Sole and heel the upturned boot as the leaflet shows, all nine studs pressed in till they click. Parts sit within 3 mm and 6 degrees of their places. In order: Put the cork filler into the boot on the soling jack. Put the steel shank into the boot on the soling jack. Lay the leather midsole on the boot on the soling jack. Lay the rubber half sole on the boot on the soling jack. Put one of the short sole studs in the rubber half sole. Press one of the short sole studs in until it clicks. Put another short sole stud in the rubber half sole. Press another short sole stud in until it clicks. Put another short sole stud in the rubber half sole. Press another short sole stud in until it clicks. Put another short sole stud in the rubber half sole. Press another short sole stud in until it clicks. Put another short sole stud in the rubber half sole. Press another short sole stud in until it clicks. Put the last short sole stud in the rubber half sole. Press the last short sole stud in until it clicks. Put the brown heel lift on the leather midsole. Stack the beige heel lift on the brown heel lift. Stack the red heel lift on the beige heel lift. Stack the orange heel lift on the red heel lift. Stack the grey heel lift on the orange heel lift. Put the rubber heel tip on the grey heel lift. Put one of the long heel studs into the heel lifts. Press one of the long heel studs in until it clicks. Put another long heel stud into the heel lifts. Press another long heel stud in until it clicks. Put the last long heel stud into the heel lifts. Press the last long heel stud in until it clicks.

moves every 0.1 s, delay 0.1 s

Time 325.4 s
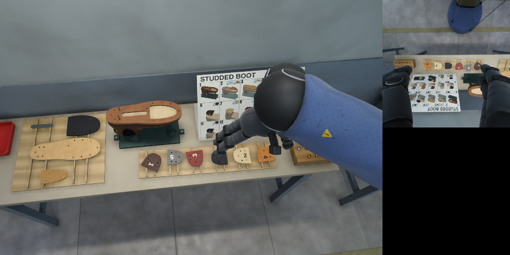C563 R546666324499600500400499496152t500408677i515590678m485590678e624580245

R499499499
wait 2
Re504499502
R499499498
Re506497505
Re507496506
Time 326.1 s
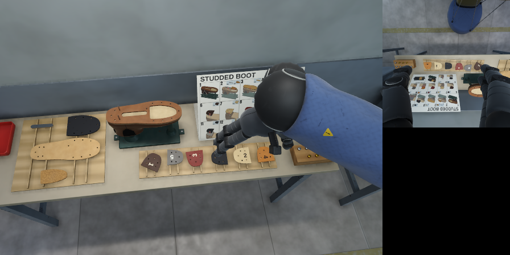C563 R546666323500600500400500496152t500408677i515590678m485590678e624579245

Re507494506
Re507495506
Re508494507
Re508492508
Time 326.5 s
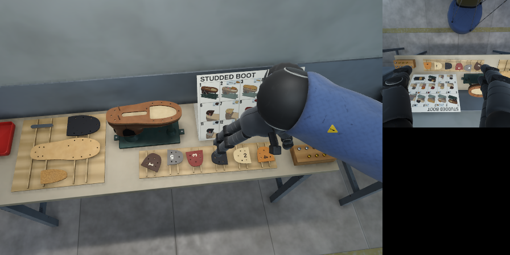C563 R546666324500600499400500496152t500408677i515590678m485590678e627575248

R499500499e508491508
Re508491508
Re509491509
Re509490509
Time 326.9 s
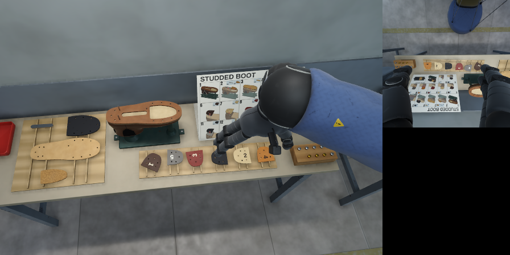C563 R546666324500600500400500496152t500408677i515590678m485590678e628572250

Re508489509
Re508489509
Re508489510
Re507489510
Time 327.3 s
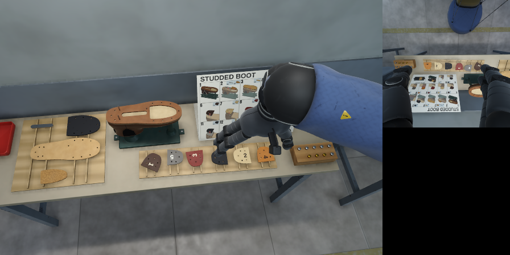C563 R546666324500600499400500496152t500408677i515590678m485590678e631566254

Re507490509
Re507490509
Re506490509
Re506489509
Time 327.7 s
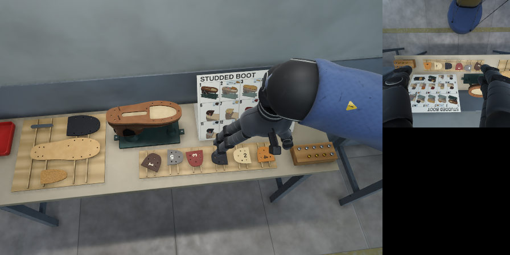C563 R546666324500600499400500496152t500408677i515590678m485590678e633559259

Re506490509
R498498498e505490509
Re505491509
Re505490509
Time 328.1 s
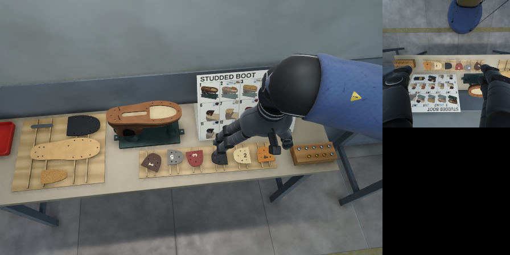C563 R546666324500600500400500496152t500408677i515590678m485590678e633555262

Re505490509
Re505491509
R499498499e505492509
Re505494506
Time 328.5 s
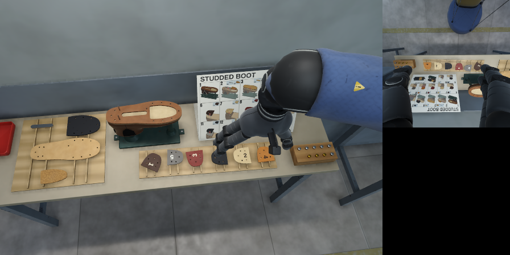C563 R546666324500600499400500496152t500408677i515590678m485590678e634549266

Re504497504
Re504498503
hold
Re504500502
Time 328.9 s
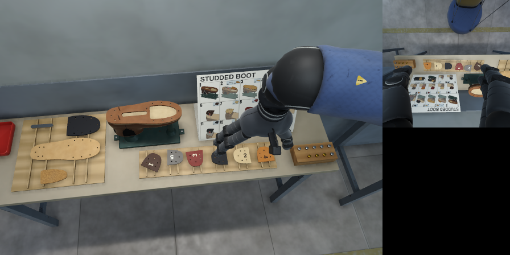C563 R546666324500600500400500496152t500408677i515590678m485590678e634546269

hold
hold
hold
hold
B500501500
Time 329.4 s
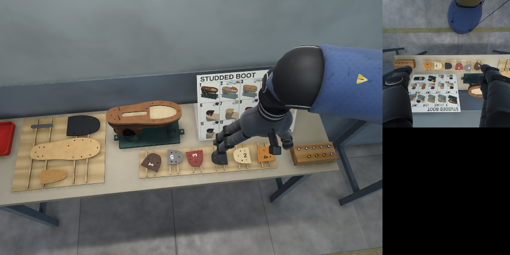C563 R546666324500600500400500496152t500408677i515590678m485590678e634545269

B501508502
B502521504
B503534506
B505546509
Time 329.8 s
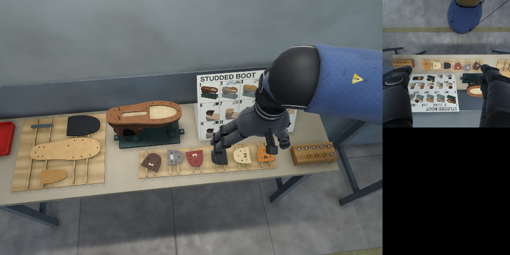C563 R542666324499600500400499496152t500408677i515590678m485590678e629545271

B506555511
B506561512
B505563512
B505561512
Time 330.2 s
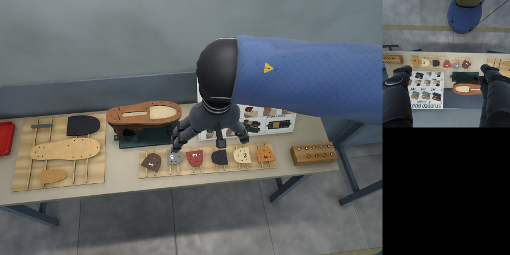C563 R514666327500600500400500492152t500408677i515590678m485590678e604545276

B505555511
B505548510
B504536508
B502523505
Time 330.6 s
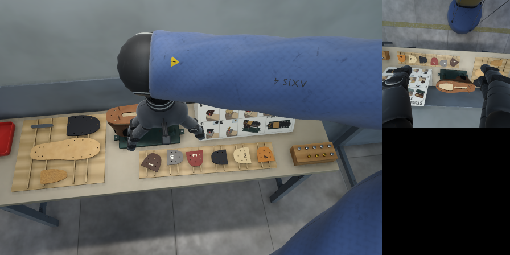C563 R487666329500600500401500489152t500408677i515590678m485590678e580546280

hold
hold
hold
hold
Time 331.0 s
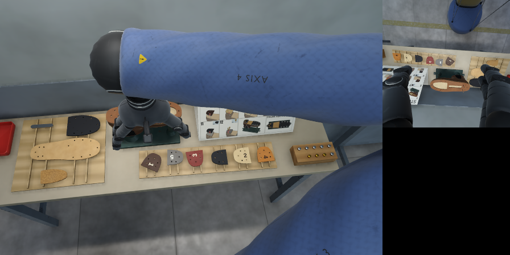C563 R480666329500600500401500488152t500408677i515590678m485590678e573546281

hold
hold
hold
hold
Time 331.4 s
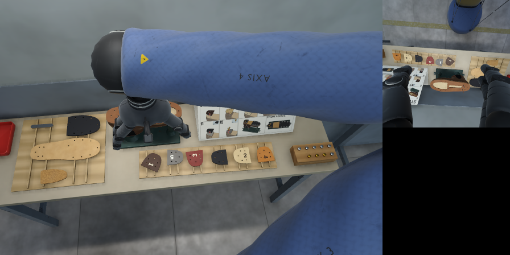C563 R479666329500600500401500488152t500408677i515590678m485590678e572545282

R504503497t500501500i500499500m500499500
R508507496t500510500i500490500m500490500
R516515493t500512500i500488500m500488500
R524522491t500511500i500489500m500489500
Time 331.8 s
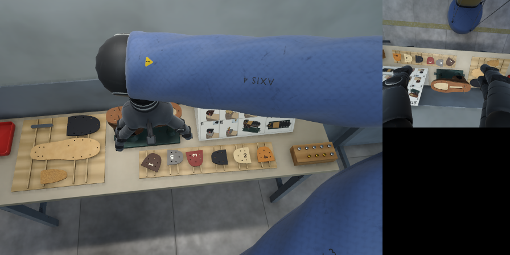C563 R482668328500600500401499489152t500411677i515587679m485587679e574547281

R531530488t500508499i500490499m500490499
R537535487t500507500i500489500m500489500e536537490
R539536486t500506500i500489500m500489500e537541488
R539536487t500506500i500489500m500489500e537543484
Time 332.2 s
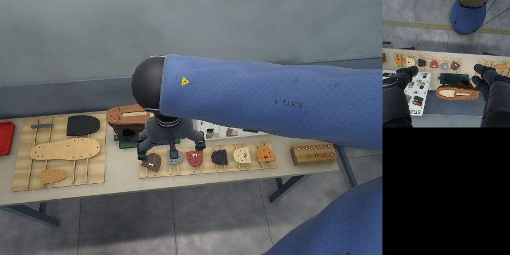C563 R497682324499600499401499488123t500425677i515570678m485570678e590562276

R538536486t500507500i500489500m500489500e535544482
R537536486t500507500i500489500m500489500e531537478
R538536486t500508500i500489500m500489500e527531475
R539536486t500509500i500488500m500488500e524529472
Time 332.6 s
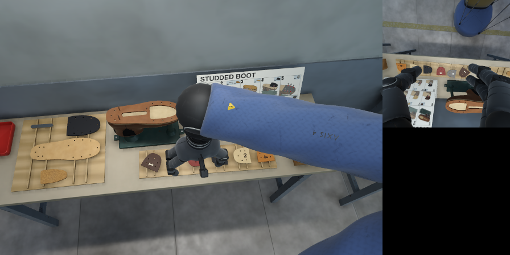C563 R511697319499600499401498488105t500432677i515559678m485559678e600574270

R540536486t500509500i500488500m500488500e525532469
R539534487t500509500i500488500m500488500e527543468
R534530489t500509500i500488500m500488500e526552471
R528526490t500509500i500488500m500488500
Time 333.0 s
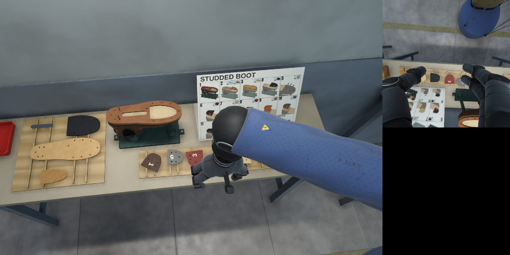C563 R528712314498600499401498488081t500442677i515545678m485545678e612589257

R525522491t500511500i500495500m500495500
R521519492t500511500i500494500m500494500e513541477
R517516494t500512500e506515483
R515513495t500512500e500494489
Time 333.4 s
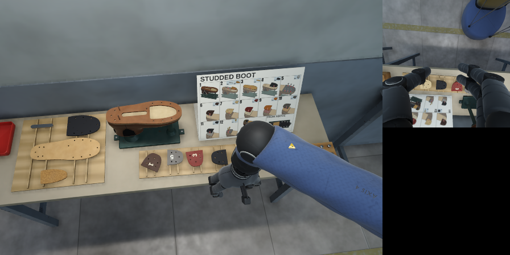C563 R539723311498600499401498488059t500454677i515536678m485536678e620610246

R514513494500501498500t500506499i500494499m500494499e500483489
R516514494i500499500m500499500e496474492
R524521492t500502500e496471488
R534530489t500502500e496471485
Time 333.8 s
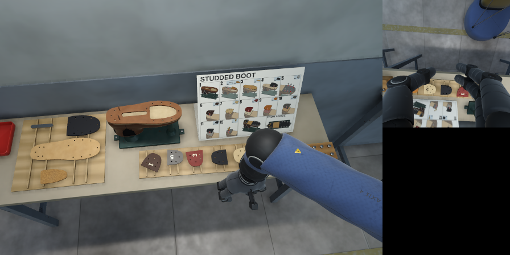C563 R546730308500600499401500489044t500464676i515531678m485531678e620605242

R539536487e496475486
R539537486e498484488
R530539487e503505490
R517541488
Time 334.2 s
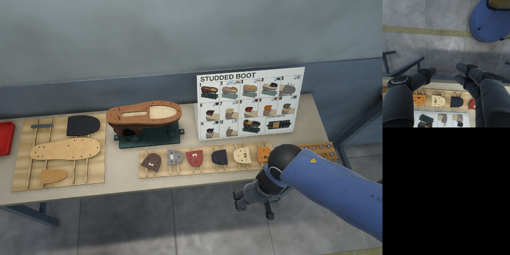C563 R563747303499600499401499489044t500466676i515532678m485532678e619598236

R489533494
R462518501
R451506505
R453500505
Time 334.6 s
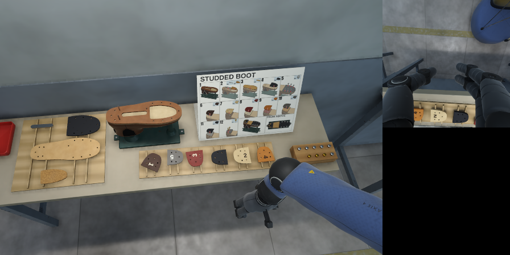C563 R559759302499600499401499489044t500466676i515532678m485532678e622611239

R461498504
R472498503
R483498503
R487498501
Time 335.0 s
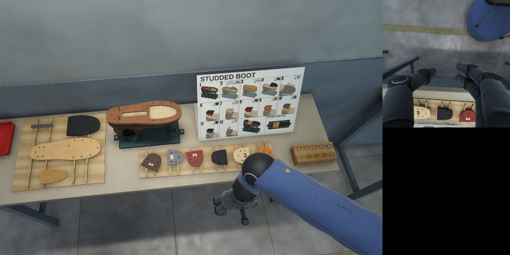C563 R543759304499600500401499489044t500466676i515532678m485532678e623638241

R488498501
R488498501
R489499501
R489499500
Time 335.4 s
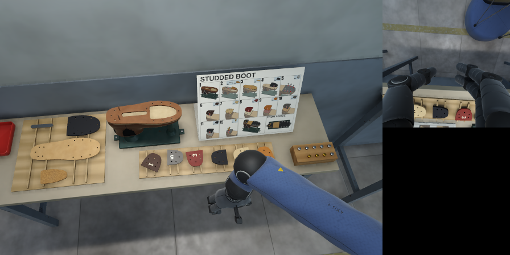C563 R538758305499600500401499489044t500466676i515532678m485532678e622648243

R488498501
R488498501e498507507
R488499500e499499509
R489498501e500494509
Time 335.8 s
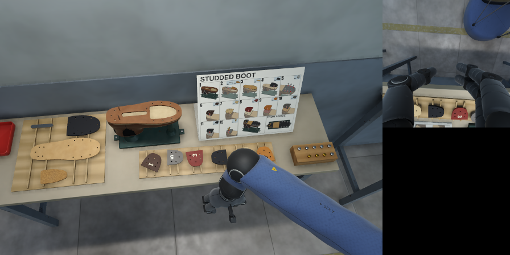C563 R534759305500600499401500489044t500466676i515532678m485532678e620656246

R488498500e499495510
R488498500e498495511
R488498500e499496509
R489498501e499495509
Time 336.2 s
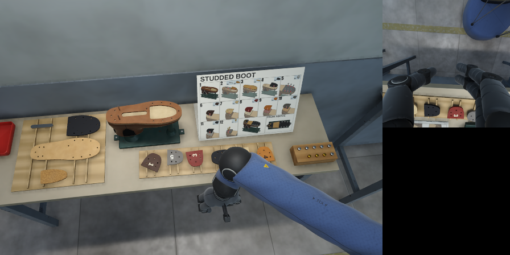C563 R529758306500600500401500488044t500466676i515532678m485532678e619656252

R489498500e498495510
R488498500e499496509
R488498500e499495509
R489498501e498495510
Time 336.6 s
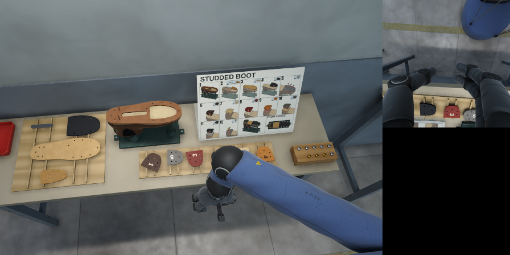C563 R525758306500600500401500488044t500466676i515532678m485532678e617656257

R488498501e498497510
R488499501e498499509
R485499501e497498513
R481498501e494497519
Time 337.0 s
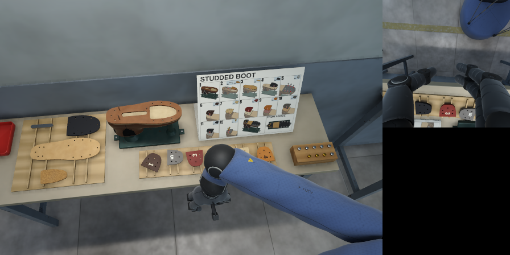C563 R520758307500600500401500488044t500466676i515532678m485532678e615655265

R478497502e493497522
R477497502e491497524
R477498502e491497524
R472498503500500501500e487496528
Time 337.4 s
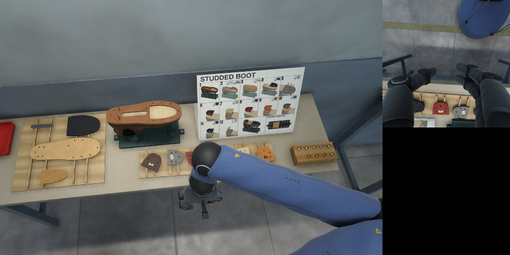C563 R512757308500600500401500488044t500466676i515532678m485532678e611655274

R463497505e479498539
R456496506500500500500e471498550
R450496506e464495557
R447496507e456487561
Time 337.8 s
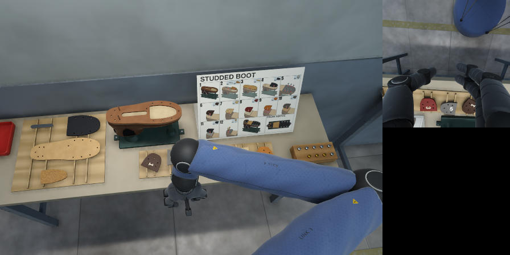C563 R498757310500600500401500488044t500466676i515532678m485532678e601654292

R445496507e452477562
R446496507e450475557
R446496507500498501500e448475551
R446497507500495501500e447482545
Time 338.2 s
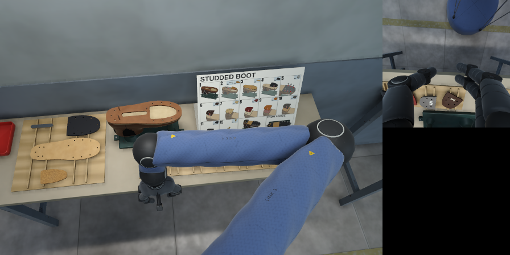C563 R476756313500600500401500488044t500466676i515532678m485532678e579647319

R446497507500493501500e445480541
R446497507499491501500e446482536
R445498509500488501500
R445499509500486502500e444479528
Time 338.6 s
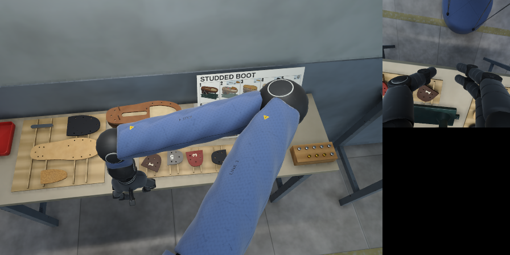C563 R451755317500600500403500477044t500466676i515532678m485532678e547637342

R447499508500484502500e446479524
R449498509501482502500e453491518
R453500507500481502500
R457500508500481502500
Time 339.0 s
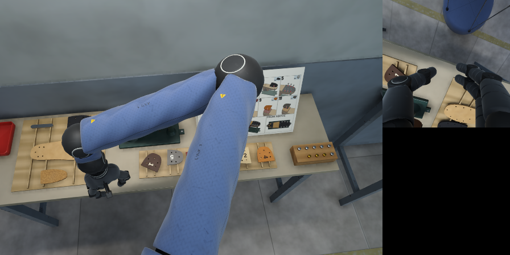C563 R428756321498600499411498454044t500466676i515532678m485532678e524632351

R461500507501481502500
R463501506501481502500e471500507
R464500506501481502500
R466500506501481502500
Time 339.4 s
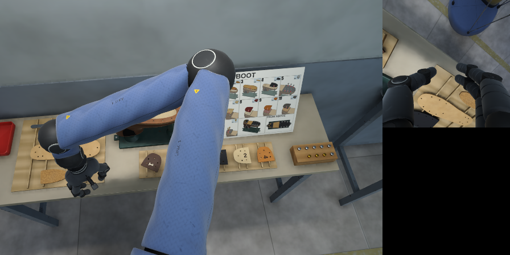C563 R414756324497600499426497433044t500466676i515532678m485532678e513632354

R468500506501481502500
R469501506502481502500
R469501505502482502500e477500503
R468501505501481502500
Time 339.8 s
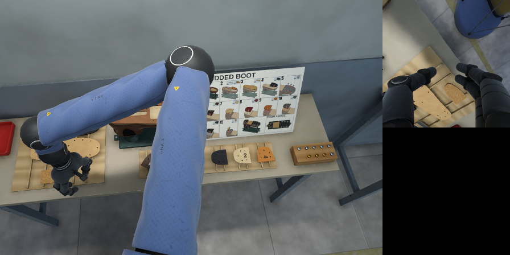C563 R400757327495600499447496415044t500466676i515532678m485532678e502633356

R468500506501481502500
R469500506502481502500
R469501505502482502500
R469501506502482502500e478507501
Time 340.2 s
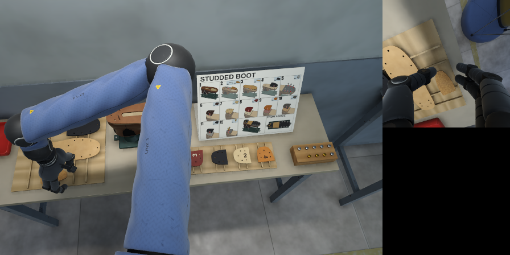C563 R387757329493600498473496404044t500466676i515532678m485532678e490632356

R469502505502481502500e479507501
R469503505502481502500e477505500
R471506505502483501500
R473509505502484501500
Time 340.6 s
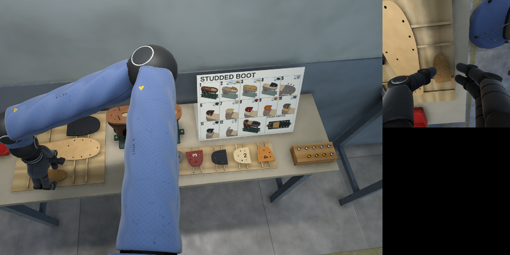C563 R374759332491600498500498400044t500466676i515532678m485532678e480634356

R482513503502489501500
R491513501501495501500
R497508499501498501500
R499503499
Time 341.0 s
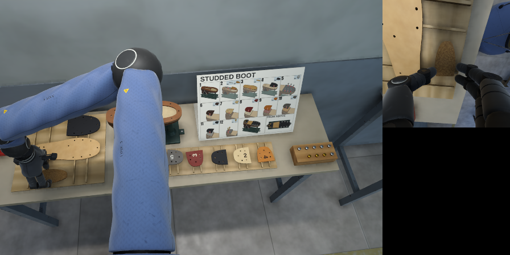C563 R366764334491600498517500401044t500466676i515532678m485532678e472636356

hold
hold
hold
hold
hold
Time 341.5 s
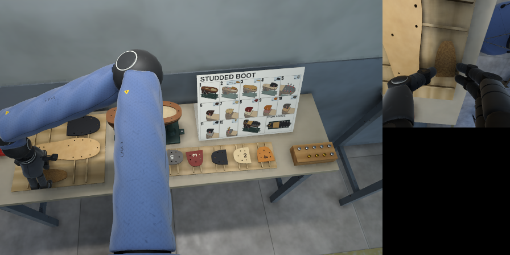C563 R366765334490599498517500402044t500466676i515532678m485532678e472637356

R498498498
hold
hold
R500500499
R500504499500500499500
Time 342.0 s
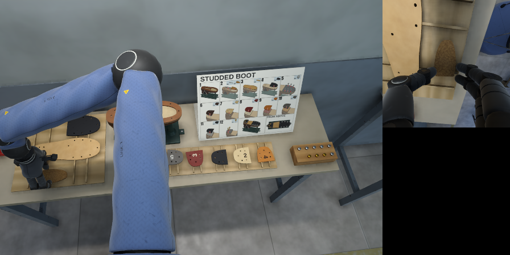C563 R366765333490599499517500402044t500466676i515532678m485532678e472637356

R501508500
R500510500500500499500
R500510500
R499506499500500499500
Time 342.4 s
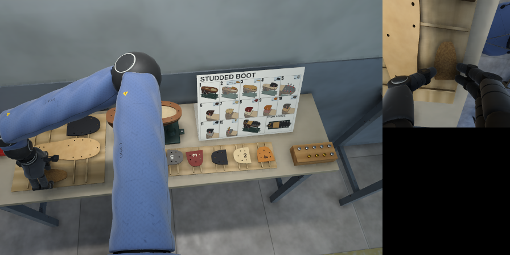C563 R366768334491600498517500402044t500466676i515532678m485532678e471639356

hold
hold
hold
Rt500504500i500495500m500494500
hold
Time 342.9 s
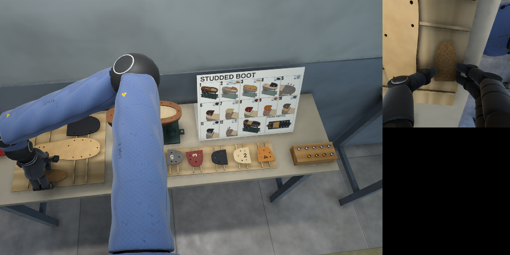C563 R366769334492600498517500402043t500466676i515532678m485532678e470640356

Rt500504500i500494500m500499500
Rt500505500i500500499
Rt500505500
Ri500501500
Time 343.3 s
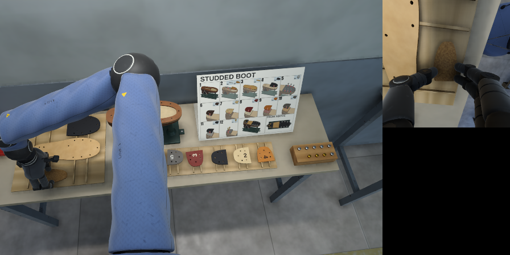C563 R366769334492600498517500402037t500470676i515528678m485530678e470640356

Rt500505500
Ri500501500
Rt500501500i500499500m500497500
Rt500504499i500497499m500495499
Rt500507498i500494499m500493498
hold
R500499498
R500496498500500498500
R499490499500500497500
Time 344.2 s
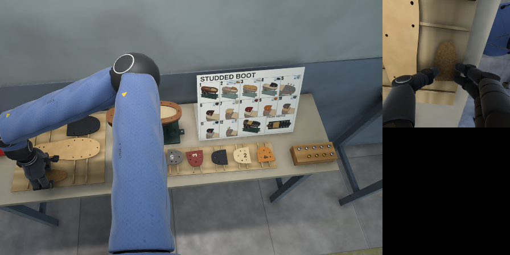C563 R366769334492600498517500402033t500473677i515528678m485528678e470640356

R498484499501500495500
R498483499501500495500
R498487498501500495500
R499492499
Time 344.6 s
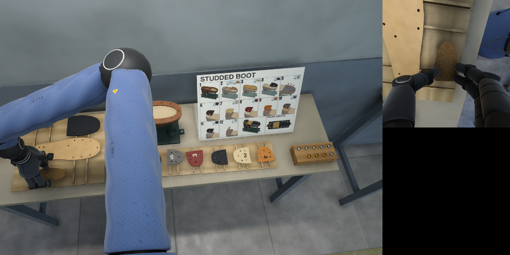C563 R366763334499600500517500402033t500473677i515528678m485528678e464634355

hold
hold
R499499499
hold
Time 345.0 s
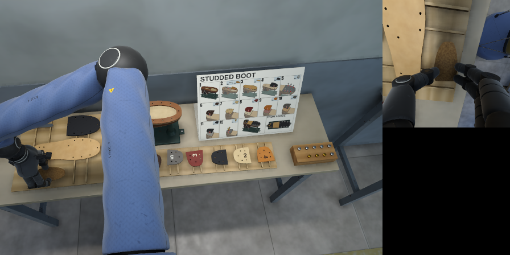C563 R366762334500600500517500401033t500473677i515528678m485528678e464634355

R501497500
R505495501
R513490503
R523484506500501500500e523485502
R532478510
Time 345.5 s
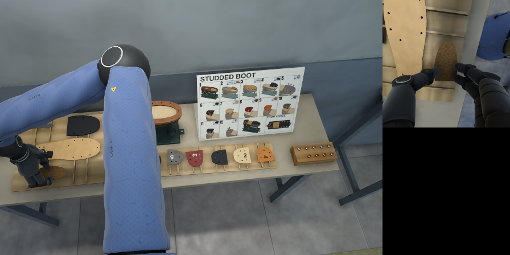C563 R369760334500600500517500401033t500473677i515528678m485528678e466632355

R538473512500501500500
R542471512500501499500
R544470513500502499500
R543471513
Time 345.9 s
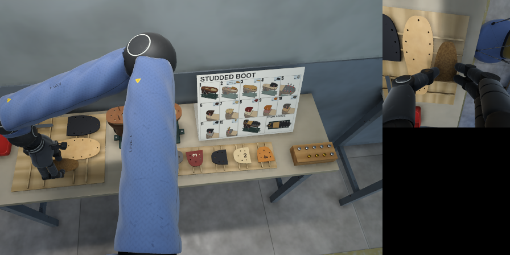C563 R384750340499600501516501401033t500473677i515528678m485528678e483623356

R543471514e547476494
R543471513499501499500
R543470513
R543471512500501499500
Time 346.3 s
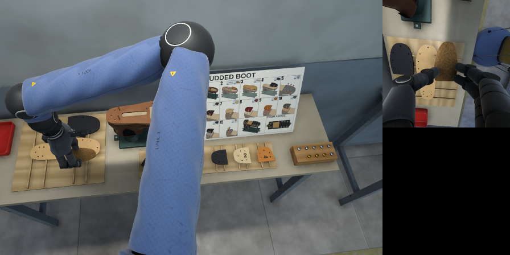C563 R403738346500600500514501401033t500473677i515528678m485528678e504613354

R544471514500501499500
R543471514500501499500e546483485
R544472515e546481482
R544474517500502499500e541472479
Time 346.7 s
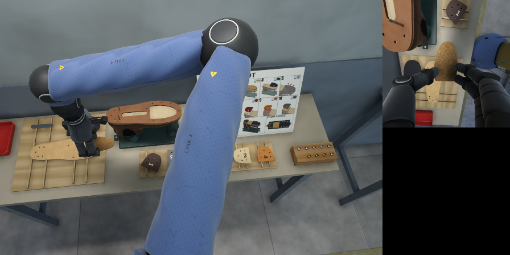C563 R422726352500600500512500401033t500473677i515528678m485528678e524605348

R544477518e536471478
R544478521e537477478
R544482522500501499500e538488479
R545486525e537495480
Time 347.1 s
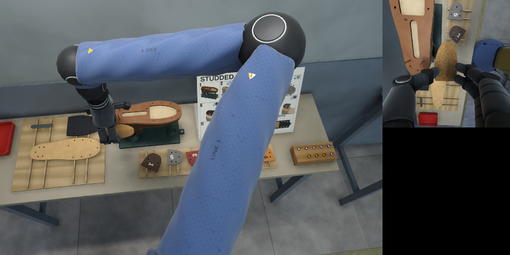C563 R443715362500600500510500401033t500473677i515528678m485528678e545593336

R544490528500501499500e531500483
R544495531500502499500e528503485
R542498532e524505487
R537503529501501499500e518507491
